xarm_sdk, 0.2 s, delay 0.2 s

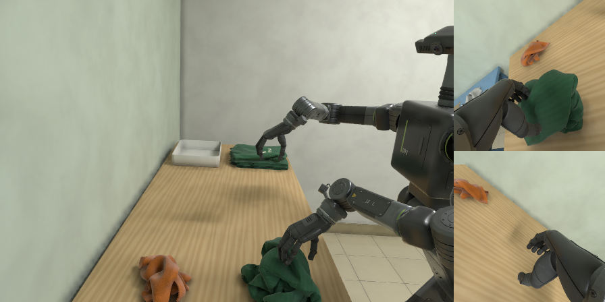R 491 -212 283, 3 0 -100, 100 -1 3, 55, tips 15 12 124, 21 81 125, 4 82 125, -12 82 122, -28 85 109. L 433 216 128, 3 1 -100, -98 -19 -3, 63, tips 15 -8 124, 21 -86 125, 4 -86 125, -13 -87 122, -27 -88 109. Base. Camera 610 1054 678, 4 -96 -29, -100 -6 5
right.set_servo_cartesian([490.8, -212.2, 282.7, 178.2, 0.1, 89.6])
right.set_gripper_position(487)
right.move_thumb(14.7, 11.6, 124.3)
right.move_index(21.0, 81.5, 125.1)
right.move_middle(3.8, 81.6, 125.3)
right.move_ring(-12.3, 82.1, 122.0)
right.move_little(-27.6, 84.6, 109.2)
left.set_servo_cartesian([432.6, 215.9, 128.0, -178.5, 0.1, -79.1])
left.set_gripper_position(561)
left.move_thumb(14.9, -7.6, 124.3)
left.move_index(21.0, -85.9, 125.4)
left.move_middle(4.1, -85.9, 125.2)
left.move_ring(-12.6, -86.9, 121.9)
left.move_little(-27.1, -88.3, 109.5)
base.move(0.0, 0.0, 0.0)

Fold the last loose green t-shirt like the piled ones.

right.set_servo_cartesian([490.9, -212.0, 282.7, 178.2, 0.0, 89.6])
right.set_gripper_position(490)
right.move_thumb(14.8, 11.3, 124.3)
right.move_index(21.0, 81.7, 125.1)
right.move_middle(3.9, 80.9, 125.3)
right.move_ring(-12.3, 82.3, 122.0)
right.move_little(-27.9, 84.4, 109.1)
left.set_servo_cartesian([432.5, 215.6, 127.9, -178.5, 0.2, -79.2])
left.set_gripper_position(476)
left.move_thumb(14.9, -13.3, 124.3)
left.move_index(20.9, -81.2, 125.4)
left.move_middle(4.1, -82.1, 125.2)
left.move_ring(-12.6, -79.7, 121.9)
left.move_little(-27.3, -81.8, 109.2)
